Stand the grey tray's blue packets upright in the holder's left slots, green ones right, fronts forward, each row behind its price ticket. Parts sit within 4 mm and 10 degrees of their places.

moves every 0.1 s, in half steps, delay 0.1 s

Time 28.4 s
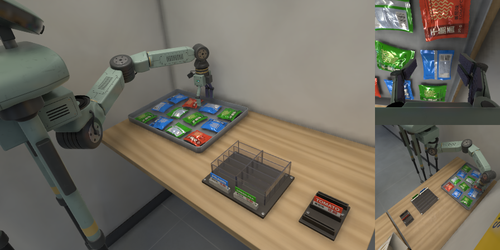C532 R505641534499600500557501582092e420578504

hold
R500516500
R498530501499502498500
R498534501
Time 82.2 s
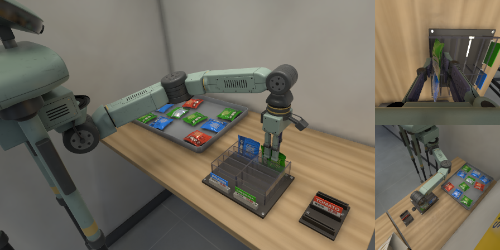C532 R553630406497600498430496429023e479585453

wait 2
R500482500
R500464500
R499454498
R495458504
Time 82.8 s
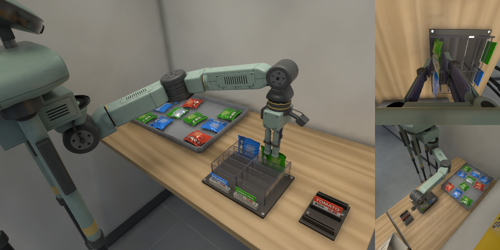C532 R553625406497600498430496429023e479583453

R476468536
R451474570500498500540e456476578
R437482590500486500540e440476598
R434488592502472499540
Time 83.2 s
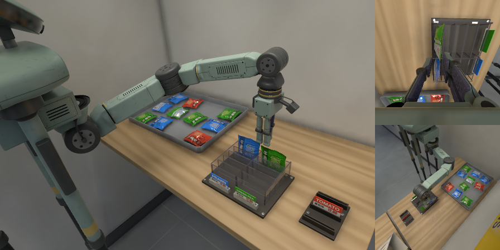C532 R547619415498600498431497428027e475579460

R434498592503462501540
R435502589501458502540
R435504589501456502540
R436504591501456502539
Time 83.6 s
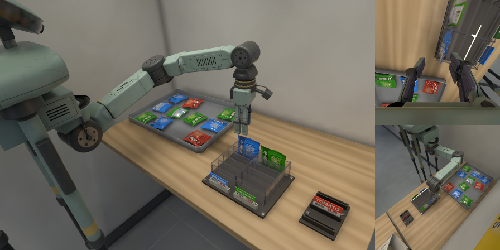C532 R533618434499600498453498412061e460576479

R434506592501456502500
R434506592501456502500
R437506588503458501500
R437504588503458501500
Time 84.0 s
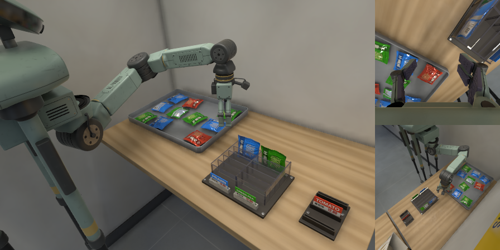C532 R520619453499600499483499402095e443575493

R435506589501458502500
R434506592501456502500
R437506588500458500500
R435504589502458499500e415506524
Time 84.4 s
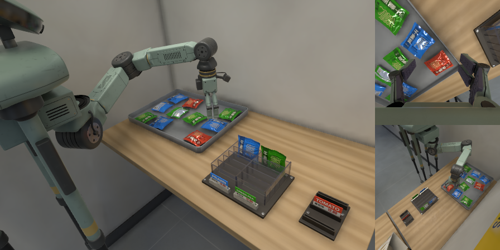C532 R506620472500600499514499401095e425575502

R437506588503458501500
R436508591501456502500
R437512588500458500500
R439524583502460499500
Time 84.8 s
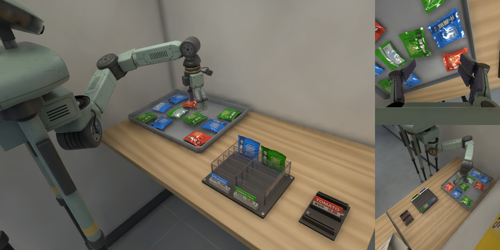C532 R493622491500600500544500410095e407576506

R453550565503468501500
R470574543501478502500
R487580521500490500500
R496566506
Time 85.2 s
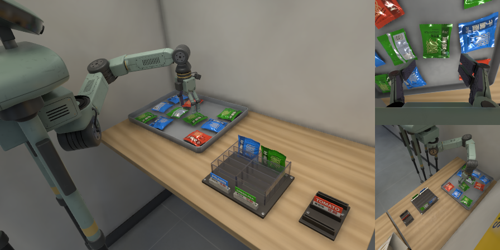C532 R484633503500600500561500421095e395580508

R499538498
R499514498
hold
hold
R503514501
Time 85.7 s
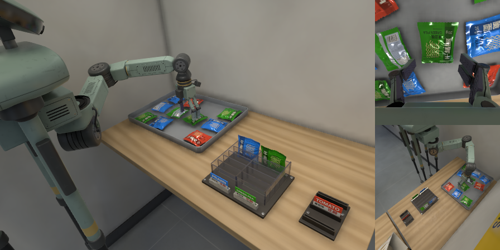C532 R484640503500600500562500421095e393585509

R503530501
R501532502
R500524500
R499522498
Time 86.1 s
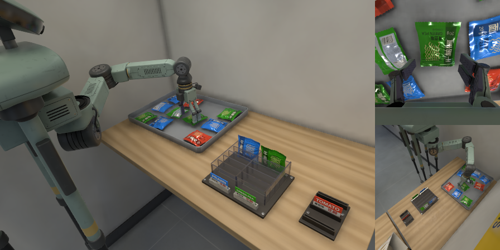C532 R484645504500600500562500421095e394587509

R500522500
R500518500
R500510500
R500504500
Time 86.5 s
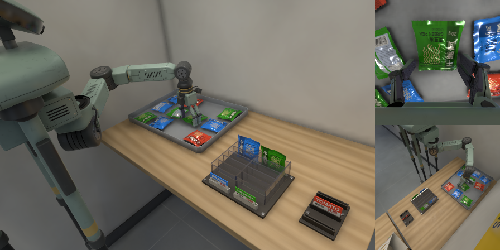C532 R484650503500600500562500421095e394589509

hold
R500500500501500502461
hold
hold
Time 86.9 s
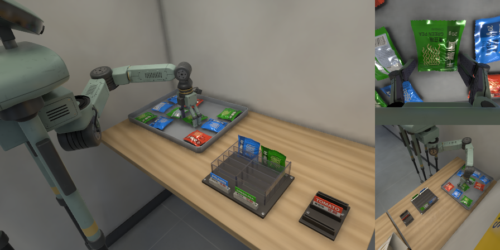C532 R484650504500600501561501421094e394589509

hold
hold
hold
hold
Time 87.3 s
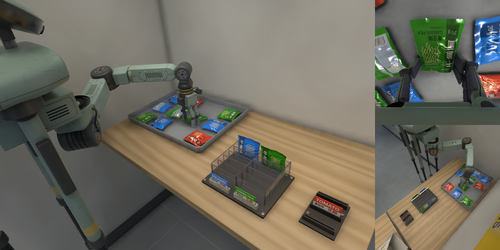C532 R484650503500600501561501421068e394589509

hold
hold
hold
hold
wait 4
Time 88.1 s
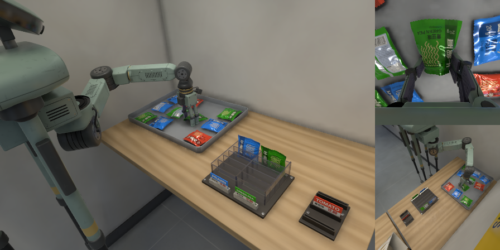C532 R484650503500600500561500421057e394589509

R498496501
R498486501
R500468500
R500454500e499486498
R502444499
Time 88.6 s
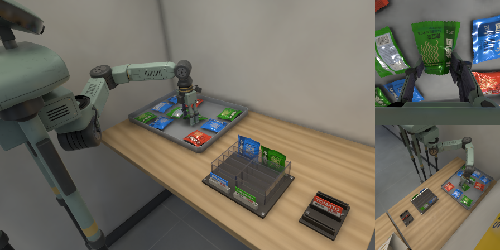C532 R484647504500600501562501421057e394587509

R500446500
R501466502
R501486502
hold
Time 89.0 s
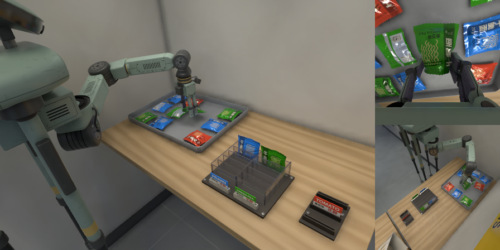C532 R484636504500600501561501421057e394583508

hold
hold
hold
hold
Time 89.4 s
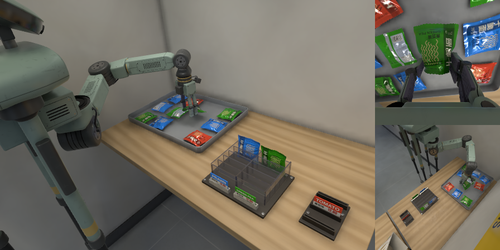C532 R484636504500600501561501421057e395583508

hold
hold
hold
hold
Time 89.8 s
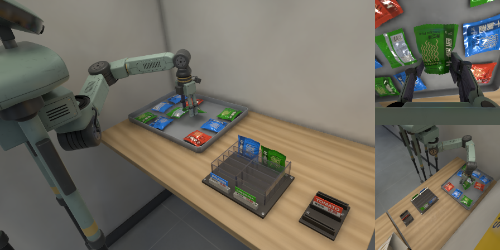C532 R484636504500600501562501421057e394583508

hold
hold
hold
hold
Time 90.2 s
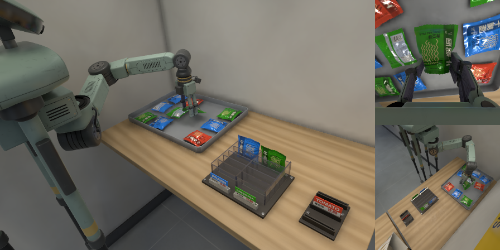C532 R484636504500600501562501421057e394583508

hold
hold
hold
hold
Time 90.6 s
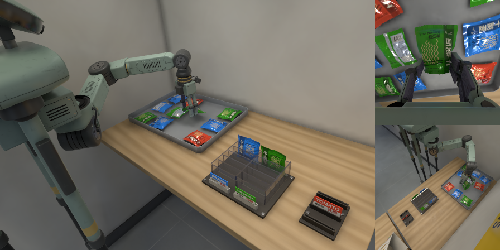C532 R484636504500600501562501421057e394583508

R514466475498528501500
R530434451500558500500
R540416438507574495500
R539420441513572490500
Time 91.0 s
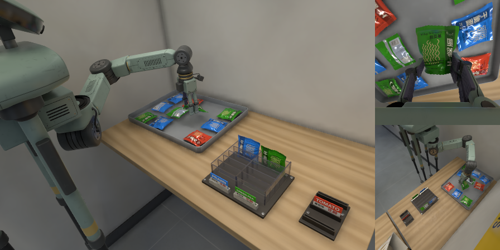C532 R487630499500600500545500410057e398580508

R540426438519572488500
R545434434521572489500
R550446426527572491500
R550460417529572492500
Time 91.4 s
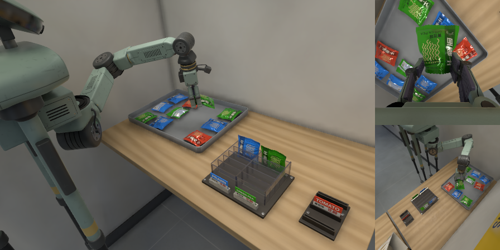C532 R497612484511599512487514402057e408571504

R553474412530570494500
R552486410533570497500
R554494409537568500500
R554496409538566502500e576476465
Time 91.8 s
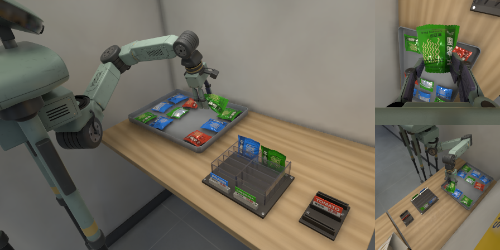C532 R508608465524593526442536427057e421565499

R555496406538566504500e586486461
R554496409542564507500e593500458
R552496410544562508500e590492446
R553496407547560509500e583476434
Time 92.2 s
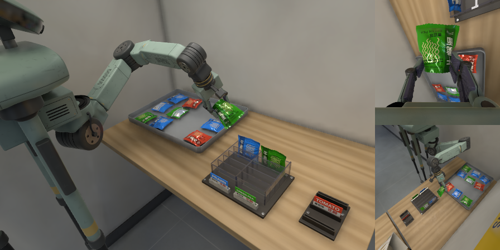C532 R517607448535586537418547467056e435563492

R552494410548558513500e586486426
R553494407552556516500e589496421
R554496409552554516500e577488413
R553494407552552518500e567480404
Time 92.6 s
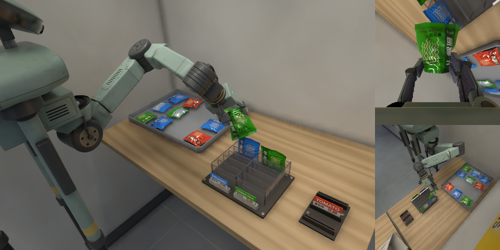C532 R528606429546574549411541521056e454561477

R551492408556548520500e568500403
R554498411556544520500e565508400
R558516420550534512500e556510404
R554532437539520501500
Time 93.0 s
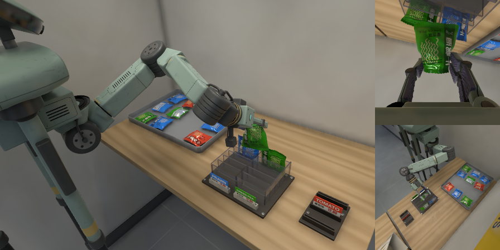C532 R539605409555560558422512562056e468560456

R544548469526510494500
R529552503513504490500
R515538516505502491500
hold
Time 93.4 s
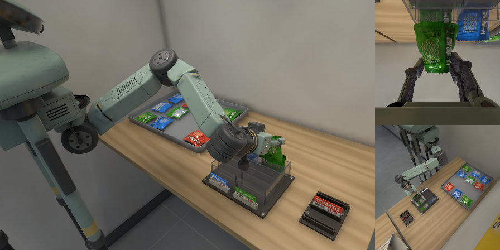C532 R549613402562545564428499570056e476564443

hold
hold
hold
hold
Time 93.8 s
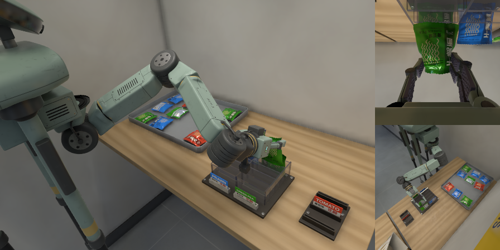C532 R549615402563544564429500570056e476564443

hold
hold
hold
hold
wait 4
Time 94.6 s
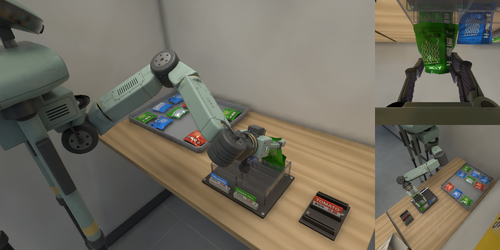C532 R549615402563544564429500570056e476564443

hold
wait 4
R499510503498498501500
R499522503496498500500
R499528503494498500500
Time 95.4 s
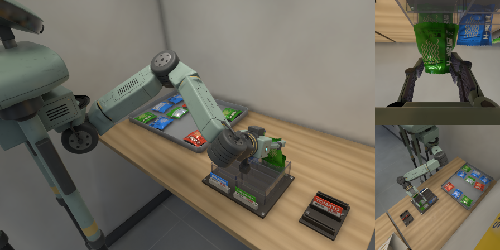C532 R549616403562545564428501570056e476565443

R499528503494498500500
R500530500
R499534498500500500500
R500536496503502501500
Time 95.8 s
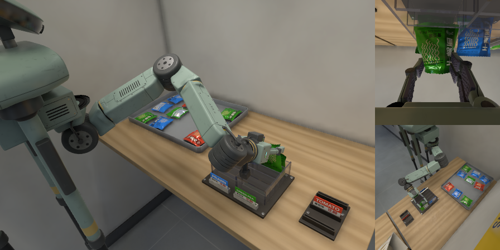C532 R549623403562547563428503569056e477568444

R502534495503502503500
R502528495502502504500
R502518495502502504513
R502508495
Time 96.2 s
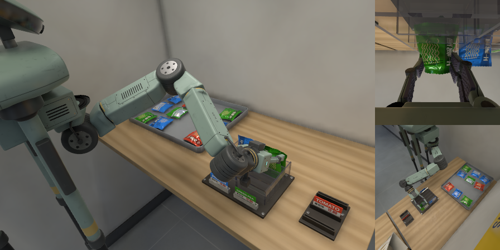C532 R549629402562547563428500570056e479571443

R505502496500500500529
R503500497499500498500
R502500499497498497500
hold
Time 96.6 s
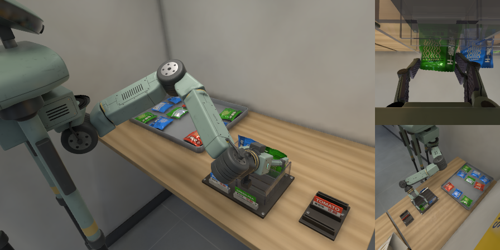C532 R550630401562547563428501570081e479572442

hold
hold
hold
hold
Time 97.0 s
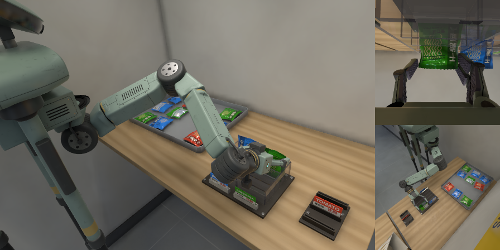C532 R550630401562547563428502569086e479572442

hold
hold
hold
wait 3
R489496489
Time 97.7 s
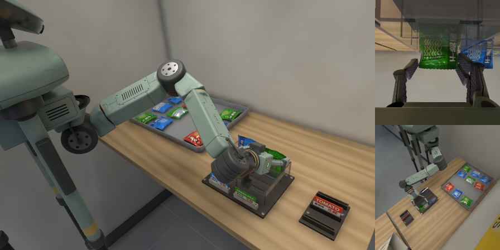C532 R550630401562547563428502569086e479572442

R480490478
R476486473
R473482476498500501500
R474456493490500508500e487482521
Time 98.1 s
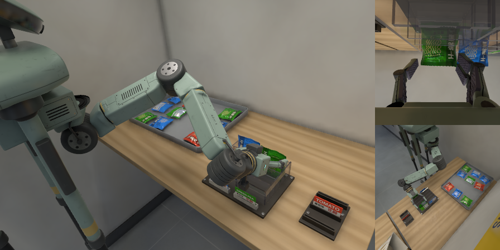C532 R547628398562547563428502569086e479571440

R472432516478496515510
R470444558461484510500
R468476591449470497500
R469502610445460492500
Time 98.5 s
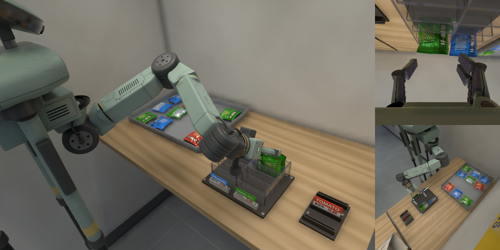C532 R540618401556560557425508566093e474566450

R470508612446458494500
R470508612448454495500e436542613
R469508610450452499500
R470510607453450502500
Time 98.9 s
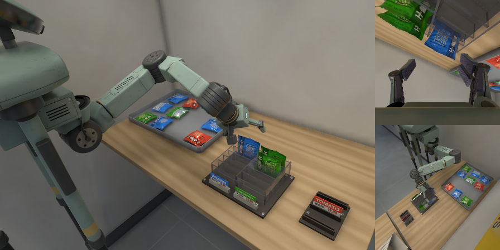C532 R534618424544578544411532532096e462572475

R471508609456448503500e423512570
R470508612458446504500e420506563
R467506611459444506500e428522555
R468508608463444509500
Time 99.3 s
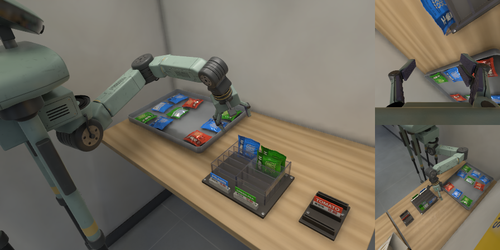C532 R528620447528591529407533486096e446577492

R469510610464442512500e443512534
R470512607467442515500e449492523
R471520603472444516500e460502518
R476548583476450516500e481532516
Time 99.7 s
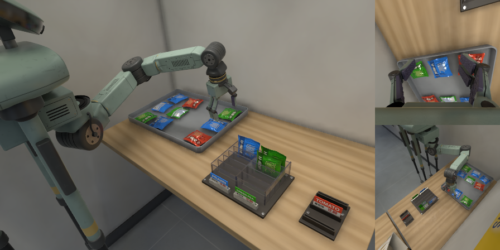C532 R521622473509599510423513437096e432581500

R483576559483460516500e493548514
R491582530491476510500e497544510
R497572510
R500540500
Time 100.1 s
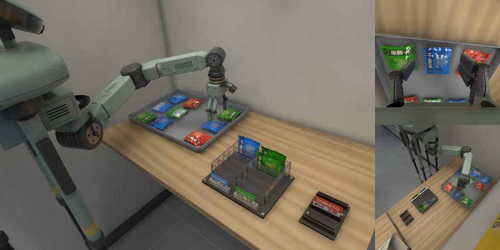C532 R518635484499600499440499420096e431588503

hold
R500500500
hold
R499502498500500500496
R499516498
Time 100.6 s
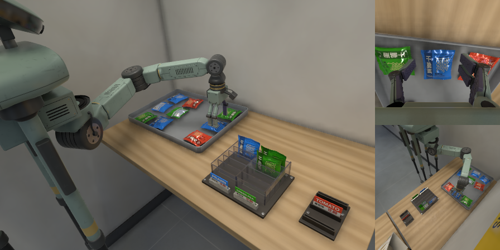C532 R518640484500600500440500420096e430591503

R501530497499500498500
R502532499
R500524500
R500520500
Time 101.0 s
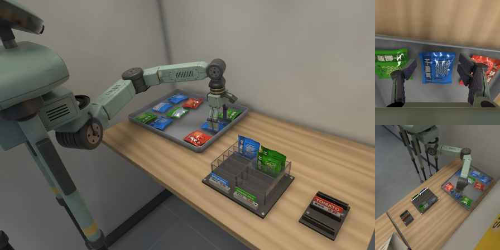C532 R518645483500600500440500420092e430593503

R499522498
R499518498
R500512500
hold
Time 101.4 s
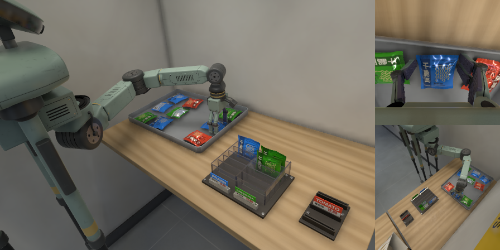C532 R518650483500600500440500420092e430595504

hold
R500500500500500500465
hold
hold
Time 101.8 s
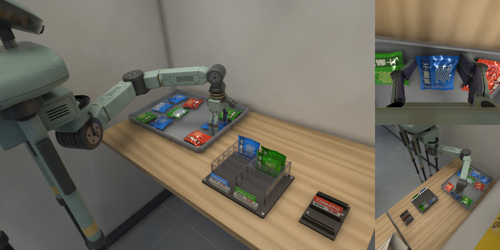C532 R518650483500600500440500420091e430595504

hold
hold
hold
hold
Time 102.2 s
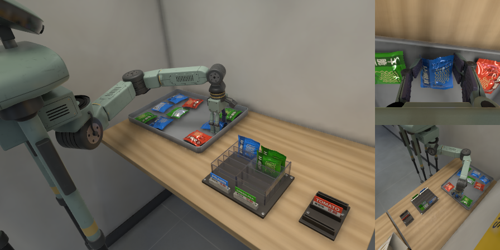C532 R518650483501600500440500420064e430595504

hold
hold
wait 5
R500496500
R500486500
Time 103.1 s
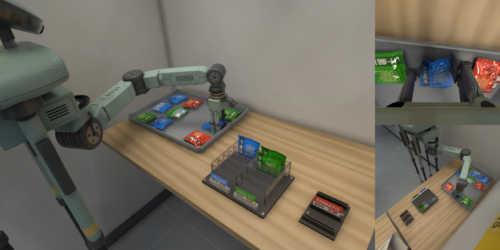C532 R518650483500600500440500420057e430595504

R500468500
R500454500
R502444499
R502446499
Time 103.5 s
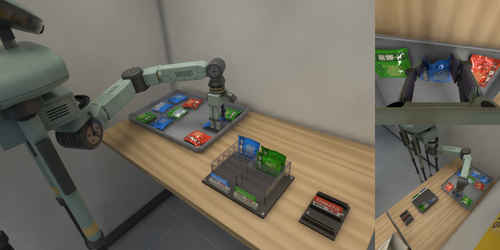C532 R518642483500600500440500420057e430592503

R500466500
hold
hold
R500500500
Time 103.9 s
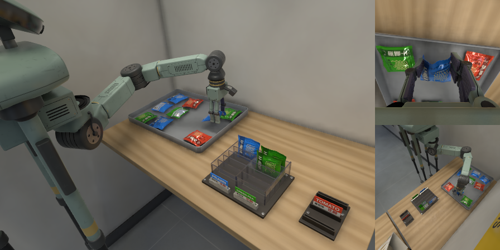C532 R518636483500600500440500420057e430588503

hold
hold
hold
hold
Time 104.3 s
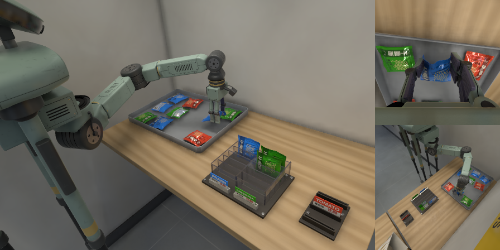C532 R518636483500600500440500420057e430588503

hold
hold
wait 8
R501494497502498499500
R505460481504478498500
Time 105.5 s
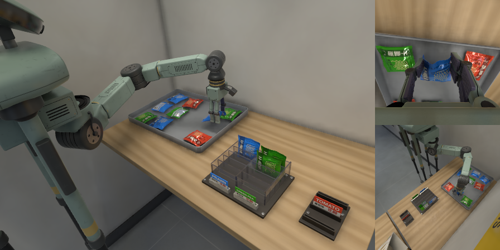C532 R518636483500600500440500420057e430588503

R509422464506458493500
R512406454513450484500
R513410452520448475500
R513424443521450468500
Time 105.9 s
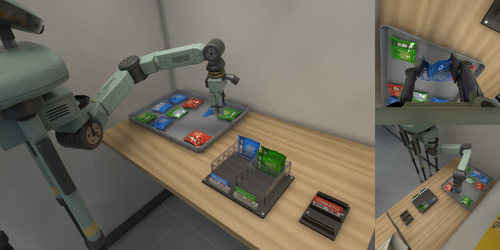C532 R520621476508599508466510407057e431579500

R514432429520450464500e502446480
R515452416517452463500e515450472
R517470409516454459500e534470471
R515484405513454458500e550488469
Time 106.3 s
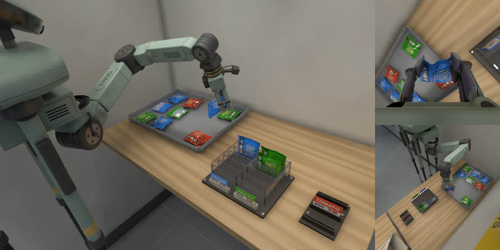C532 R523609460527592528505527404057e432567496

R515490403510456455500e560488461
R516492403507458454500
R516492403506460450500
R516494403505462448500
